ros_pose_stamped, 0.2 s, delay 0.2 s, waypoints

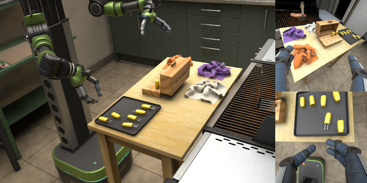R 543 -368 73, 42 21 -88, 10 -98 -19, 24, tips 0 -21 145, 12 20 147, -12 20 146. L 547 141 177, 67 -55 -50, -58 -81 12, 126, tips 0 75 145, 12 -74 147, -12 -74 147. Base. Camera 1309 -1099 687, -52 69 -51, 83 54 -11
right_pose: {position: {x: 0.5433, y: -0.3683, z: 0.0733}, orientation: {x: -0.970, y: -0.027, z: -0.218, w: 0.102}}
right_gripper: {position: 0.0240}
right_thumb: {thumb_x: 0.0000, thumb_y: -0.0211, thumb_z: 0.1451}
right_index: {index_x: 0.0115, index_y: 0.0200, index_z: 0.1468}
right_middle: {middle_x: -0.0115, middle_y: 0.0201, middle_z: 0.1465}
left_pose: {position: {x: 0.5465, y: 0.1406, z: 0.1770}, orientation: {x: 0.833, y: -0.238, z: 0.457, w: 0.201}}
left_gripper: {position: 0.1261}
left_thumb: {thumb_x: 0.0000, thumb_y: 0.0752, thumb_z: 0.1454}
left_index: {index_x: 0.0115, index_y: -0.0741, index_z: 0.1465}
left_middle: {middle_x: -0.0115, middle_y: -0.0741, middle_z: 0.1465}
base: {forward: 0.0000, left: 0.0000, turn_left: 0.000}

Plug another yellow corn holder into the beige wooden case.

right_pose: {position: {x: 0.5353, y: -0.3927, z: 0.0593}, orientation: {x: -0.995, y: 0.042, z: -0.076, w: 0.039}}
right_index: {index_x: 0.0115, index_y: 0.0192, index_z: 0.1467}
right_middle: {middle_x: -0.0115, middle_y: 0.0194, middle_z: 0.1464}
left_pose: {position: {x: 0.5465, y: 0.1407, z: 0.1766}, orientation: {x: 0.833, y: -0.238, z: 0.457, w: 0.201}}
base: {forward: -0.0002, left: 0.0002, turn_left: 0.001}
